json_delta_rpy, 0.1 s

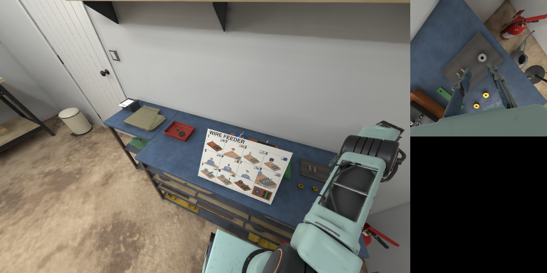R 648 -361 891, 8 -4 -100, -50 -86 0, 44. Base. Camera -5 165 1542, 65 26 -71, 37 -93 0

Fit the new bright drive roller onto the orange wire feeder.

{"base": {"forward": 0.1, "left": -4.5, "turn_left": 0.0}}
